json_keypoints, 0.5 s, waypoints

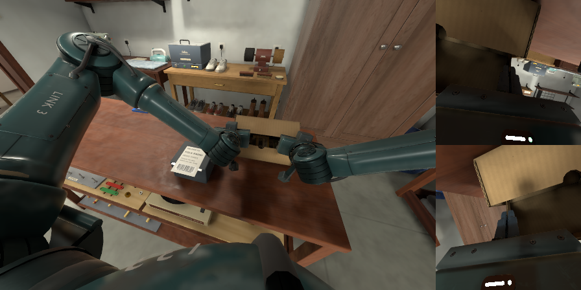R 553 -106 103, 93 -1 -37, 3 100 7, 2. L 549 95 104, 94 5 -35, -7 100 -5, 2. Base. Head 17 41. Camera 110 24 415, 72 22 -66, 29 -96 0
{"right": {"points": [441.2, -105.6, 147.6, 552.2, -117.3, 102.3, 553.0, -95.3, 103.8]}, "left": {"points": [436.5, 88.7, 146.3, 548.0, 105.5, 103.9, 549.6, 83.6, 105.0]}, "base": [0.0, 0.0, 0.000], "head": [0.299, 0.721]}

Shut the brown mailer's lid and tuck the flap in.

{"right": {"points": [439.9, -104.1, 141.1, 551.8, -125.1, 98.4, 553.2, -85.3, 101.1]}, "left": {"points": [434.2, 88.8, 139.6, 546.2, 103.4, 97.9, 547.5, 83.4, 99.1]}, "base": [-0.1, 0.1, 0.000]}
